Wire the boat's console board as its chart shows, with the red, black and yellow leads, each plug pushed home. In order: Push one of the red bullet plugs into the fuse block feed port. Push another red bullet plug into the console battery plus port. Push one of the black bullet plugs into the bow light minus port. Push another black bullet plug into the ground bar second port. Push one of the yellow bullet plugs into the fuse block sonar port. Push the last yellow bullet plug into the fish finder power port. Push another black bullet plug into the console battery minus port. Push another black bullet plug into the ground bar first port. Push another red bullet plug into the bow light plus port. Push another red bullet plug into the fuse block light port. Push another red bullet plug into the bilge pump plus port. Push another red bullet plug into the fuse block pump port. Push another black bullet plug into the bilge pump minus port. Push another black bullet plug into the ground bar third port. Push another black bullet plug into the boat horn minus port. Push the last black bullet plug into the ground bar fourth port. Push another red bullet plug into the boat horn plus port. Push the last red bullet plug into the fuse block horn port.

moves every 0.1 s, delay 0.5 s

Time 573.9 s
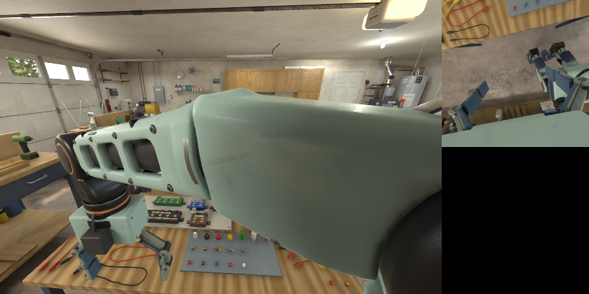C520 R452589306500600500600500498138e526509259

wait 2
B500502500
B501505500
B502507500
B502509499
B502511499
B503514499
B504516499
B504518499
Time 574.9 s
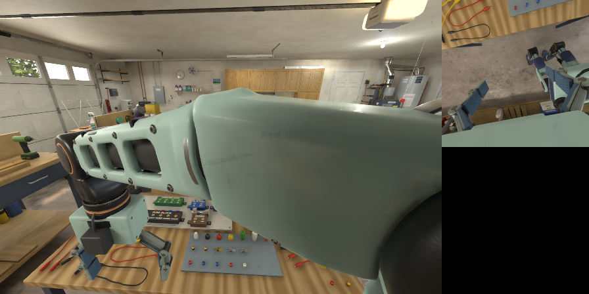C520 R452589306500600500600500498138e527509259

B504520499
B505521499
B505523499
B506525499
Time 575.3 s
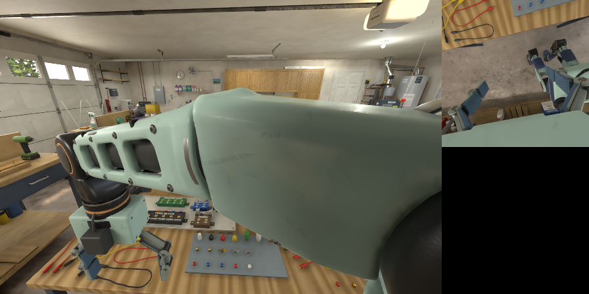C520 R452589306500600500600500498138e527509259

B506527498
B506529498
B506530498
B507532498
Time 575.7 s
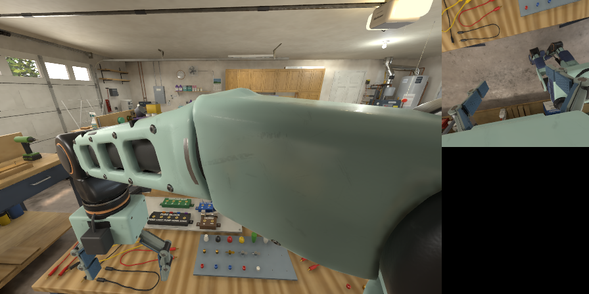C520 R452589306500600500600500498138e527509259

B508533498
B508534499
B508534499
B508536498
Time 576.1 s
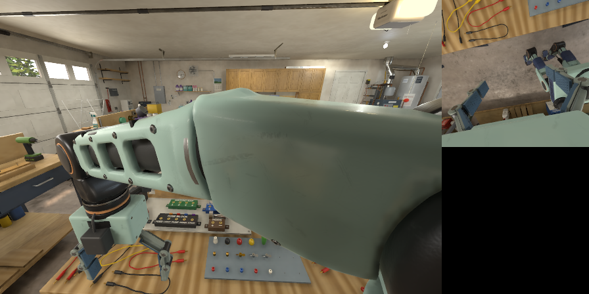C520 R452589306500600500600500498138e528509259

B508537497
B508537498
B508539498
B509539498
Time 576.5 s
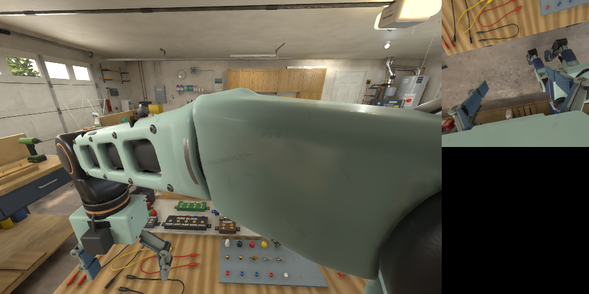C520 R452589306500600500600500498138e528509259

B509540498
B509540498
B509541497
B509539497
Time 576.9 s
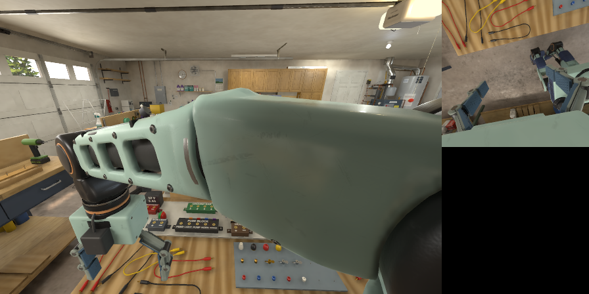C520 R452589306500600500600500498138e528509259

B509539498
B508539498
B508539498
B508538498
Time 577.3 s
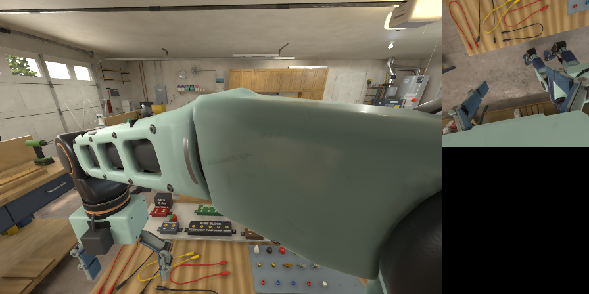C520 R452589306500600500600500498138e529509259

B509537498
B509537498
B508537498
B507535498
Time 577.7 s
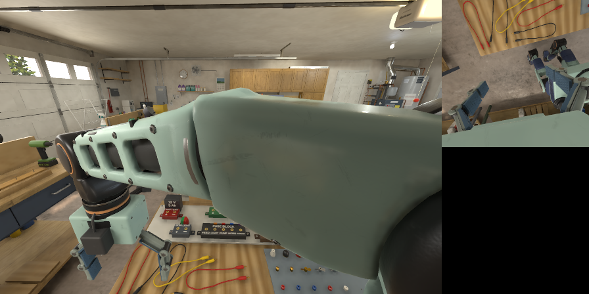C520 R452589306500600500600500498138e529509259

B507534498
B508533498
B507531498
B507530498
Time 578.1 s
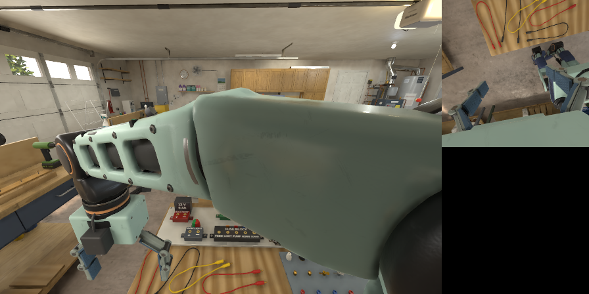C520 R452589306500600500600500498138e528509259

B506528499
B506527499
B505525498
B505523498
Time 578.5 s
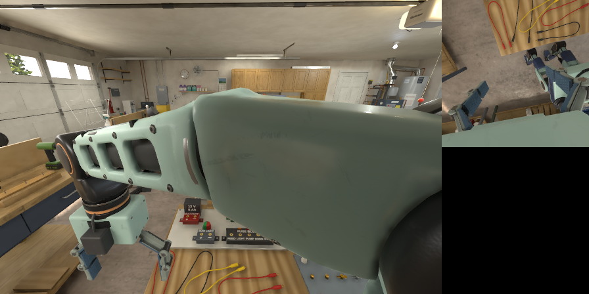C520 R452589306500600500600500498138e528509259

B505522499
B505520499
B504517499
B503515499
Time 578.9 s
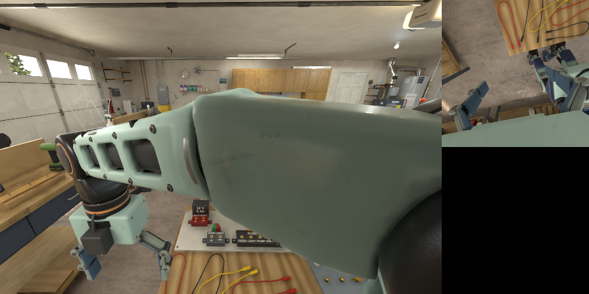C520 R452589306500600500600500498138e528509259

B503513500
B502512500
B502509499
B502507499
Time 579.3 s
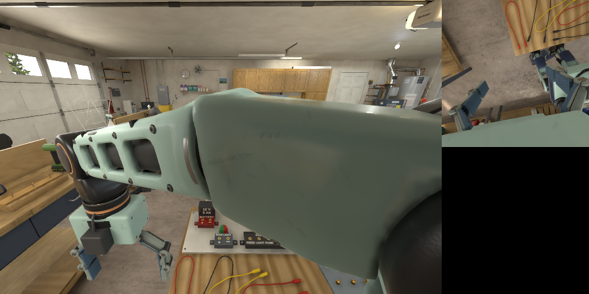C520 R452589306500600500600500498138e527509259

B501504500
B500502500
hold
hold
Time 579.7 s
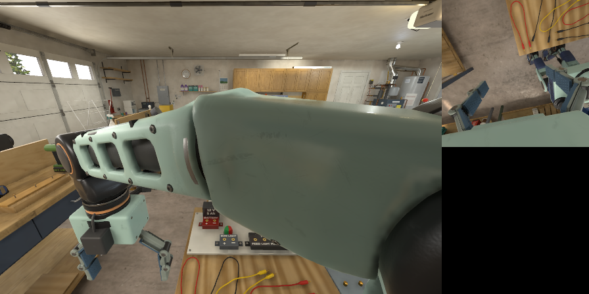C520 R452589306500600500600500498138e527509259

R501500500500500500460
R504499501499498500460
R509498503498496500460
R517499506496493500460
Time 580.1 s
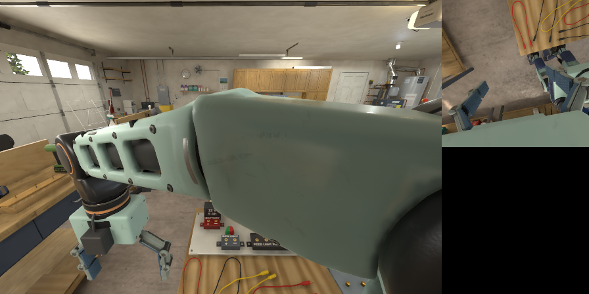C520 R452589306500600500600500498138e526509259

R525501508494490499460
R533505511493487499460
R538510512492485499460
R539513512492484498460
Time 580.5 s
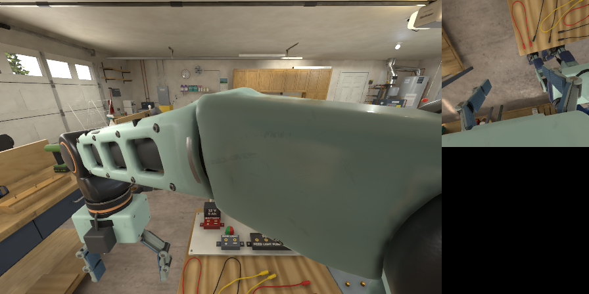C520 R454589306500600499600500500120e527509259

R539515513492483497500
R538516512492484496500
R538517512492484496500
R538518512493484496500
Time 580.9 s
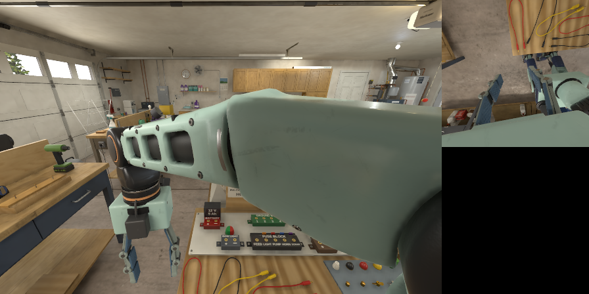C520 R466590310501600490599500517063e529509258

R539518513493484495500
R537517512493484495500
R537519512493483494500
R537519512494483494500
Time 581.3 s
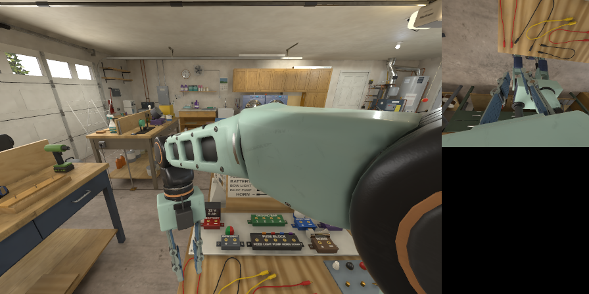C520 R483597316509597479591500541030e528509261

R537519512495483493500
R537519512495484493500
R537520512495484493500
R536520513496484493500
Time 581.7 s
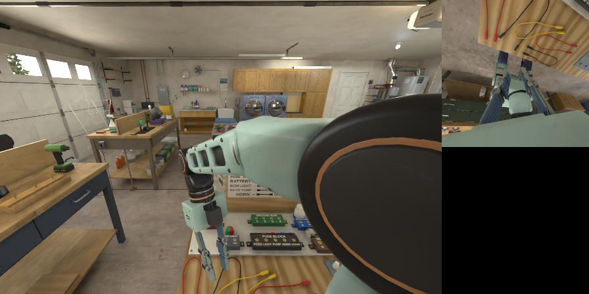C520 R500605321521594472579501562030e526510268

R536520512497484493500
R535521512497484492500
R535521512497484492500
R535522512498484492500
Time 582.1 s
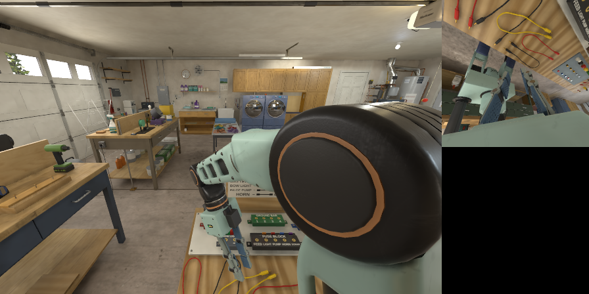C520 R516614326538588471561501580030e524511276

R535522512498484492500
R534522512499483492500
R534523512500483492500
R533525511500484491500
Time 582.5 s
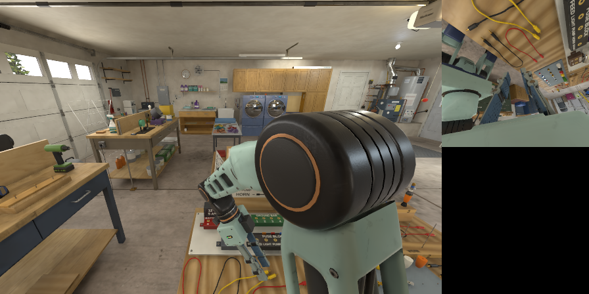C520 R533623332554581476539501592030e523514283

R530526511500484491500
R525528510501486493500
R520528507501488495500
R512525505501492496500
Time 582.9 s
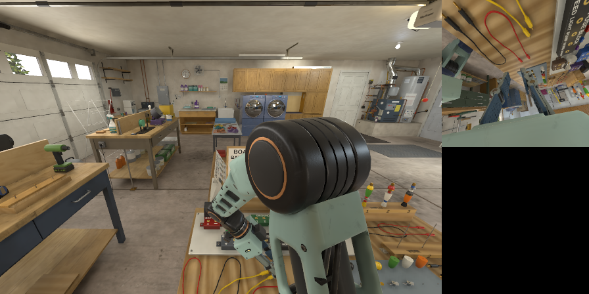C520 R548633337567573489516501599030e521516289

R506521503501495498500
R502515501
R501508500501499500500
R500504500
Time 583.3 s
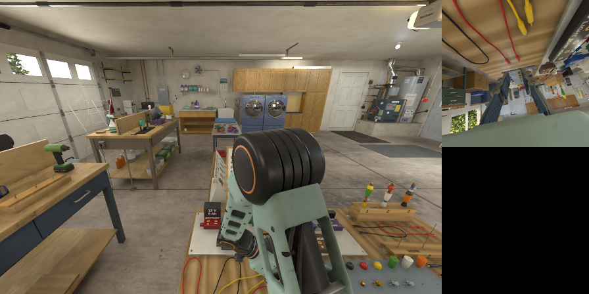C520 R561646342577564504494501600030e518521298

hold
hold
hold
R502501501500500500494
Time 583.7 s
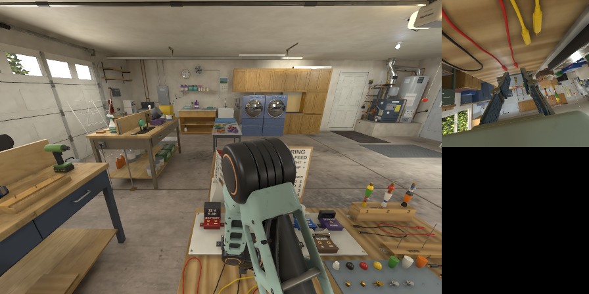C520 R564654343578562510487501599030e514527306

R506504501
R512507502
R516509503
R517511504500499500500
R517511504
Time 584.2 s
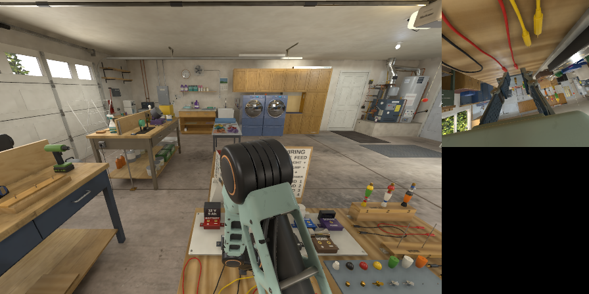C520 R564654343578562510487500599030e513528307

R513510503
R509510501
R505508500e496507506
R503506501
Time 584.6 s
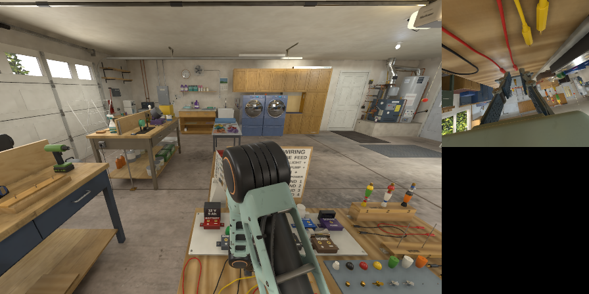C520 R570658344578561510487500599024e514530310

R501504501
R501503500
hold
R501503500500500501476
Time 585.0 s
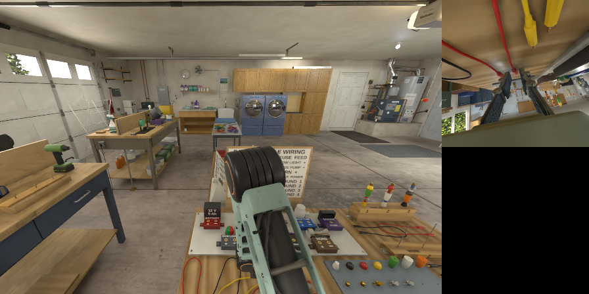C520 R575663345578561511486500599024e515534314

hold
hold
R500502499499500500500
R500502499
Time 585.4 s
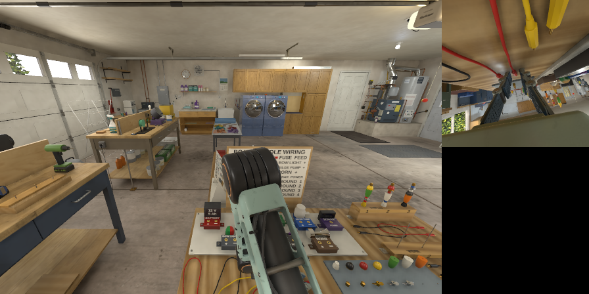C520 R575663345578561511486500599024e514536316

hold
hold
hold
R500499499
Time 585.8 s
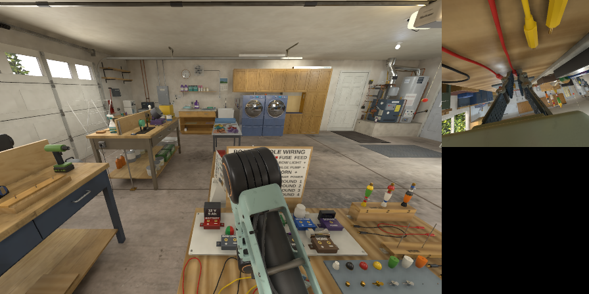C520 R576663345578561512486499599011e514535316

R500495499
R500488499499502502500
R499484500499504504500
R499481501500507507500
R498480501500510509500
R498479501500512511500
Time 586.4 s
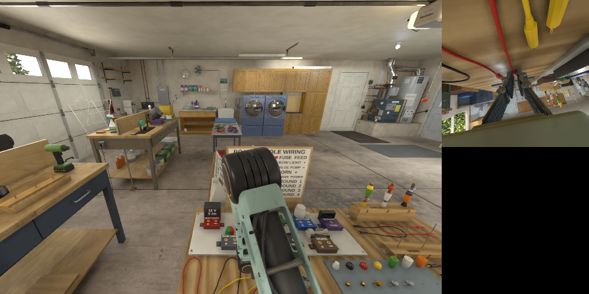C520 R575663345578561512486500599010e514535315

R497481502500514512500
R496481503500514512500
R496482503501514512500
R495482504502514512500
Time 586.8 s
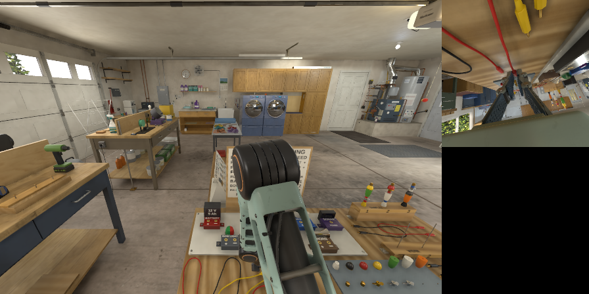C520 R575657345575566506491500600010e519528309

R494482505503514512500
R493482506503514512500
R493483506504514512500
R492484508505514512500
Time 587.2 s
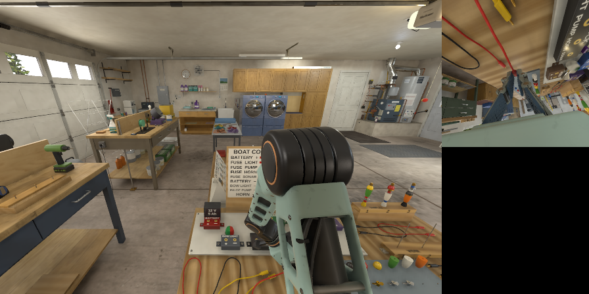C520 R574648346562578493511500599010e529521300

R490485508505514511500
R489486509505514511500
R489486511506514511500
R489487511507514510500
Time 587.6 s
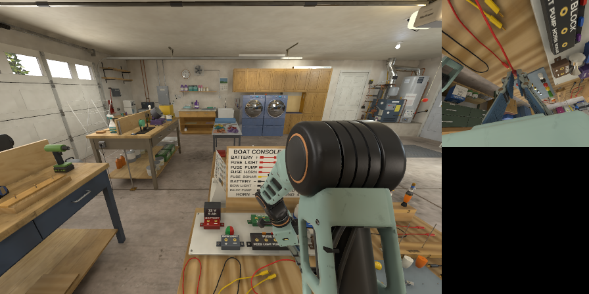C520 R571640348544589485532500595010e535518294

R488488511508514510500
R487490512509514510500
R487491513509514509500
R486492513509514508500
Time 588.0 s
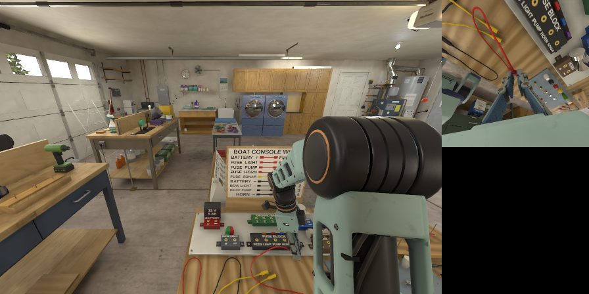C520 R567633351524596485552500586010e538516290

R486493514509514508500
R486495514510513508500
R486496514511514508500
R485497514511514507500
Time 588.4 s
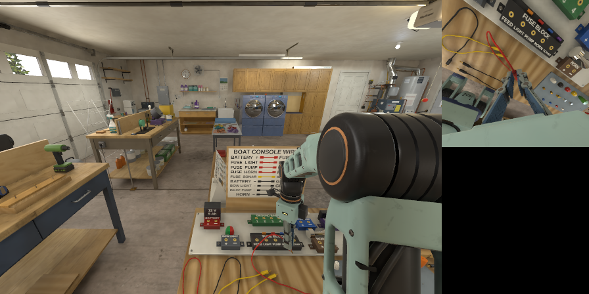C520 R562627357507600494569500573010e540514286

R485498514511514506500
R485500515511514505500
R486501515512513504500
R486503514512513504500
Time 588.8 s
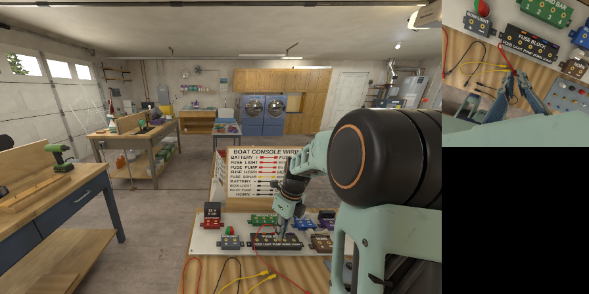C520 R555624363495600508582500557010e540513282

R486505513512514504500
R488508513513514503500
R489511512513513502500
R490513510512512501500
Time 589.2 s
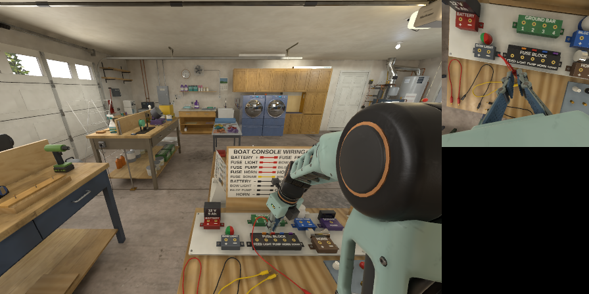C520 R549623369489596526593500537010e539511277

R493516507510511501500
R497519504508509500500
R500520502505506500500
R500517501503503500500
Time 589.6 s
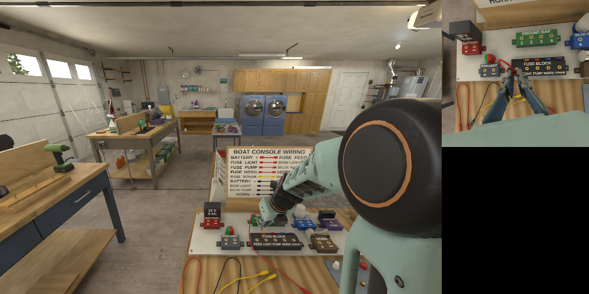C520 R543626376492589546599500517010e538511274

R499515501
R498511500
R499506500
R500503500
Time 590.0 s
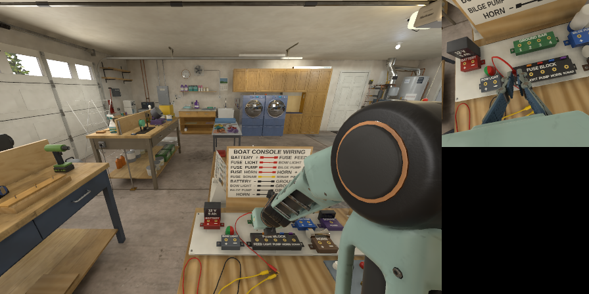C520 R540633379500580559600500501010e539512278

hold
R500500500
hold
hold
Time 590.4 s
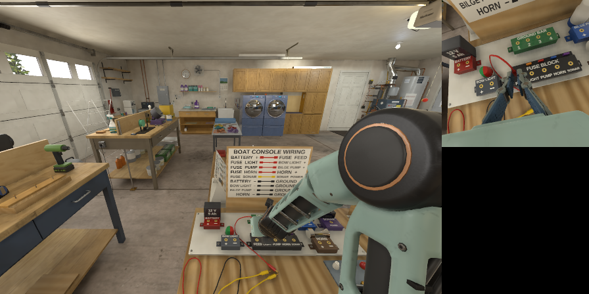C520 R540640379502579562600500498010e546514284

hold
R501502501
R501505501
R502507501
R502509501
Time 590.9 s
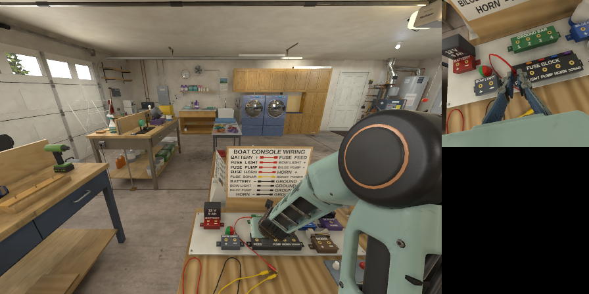C520 R540641379501579562600500498010e546514285

R502510502
R502509502
R501508501e512505507
R501506500e511505506
R501506500e507504505
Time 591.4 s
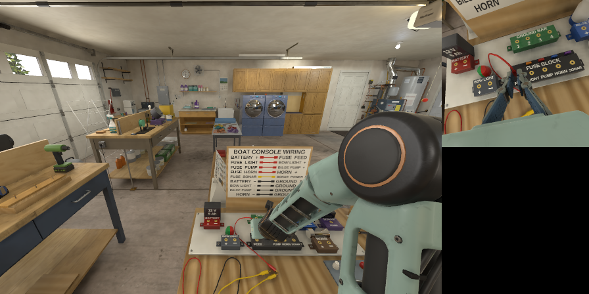C520 R540642379501579562600500498010e548515286

R499505499e503503504
R499504499e502502503
Re502502502
R500502500
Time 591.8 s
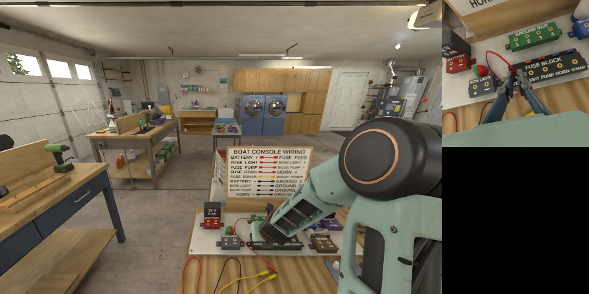C520 R541646380501579562600500498010e552518290

hold
hold
R500503500
R499506500
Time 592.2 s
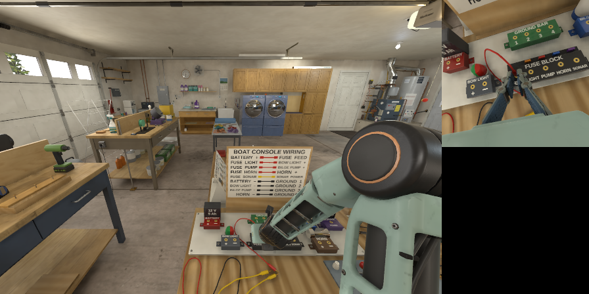C520 R541648380502579562600500498010e554519292

R499509499
R499512499
R500513499
R500516499
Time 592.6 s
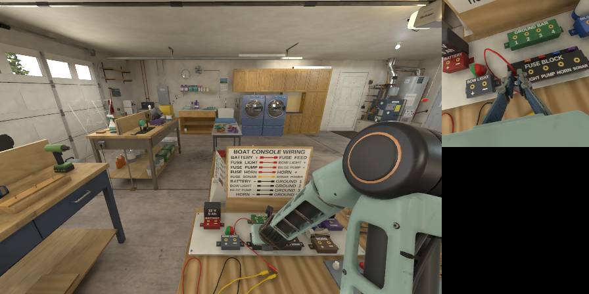C520 R541649380502579562600500498010e555519292

R499513498
hold
R499509499497500501500
R499505499
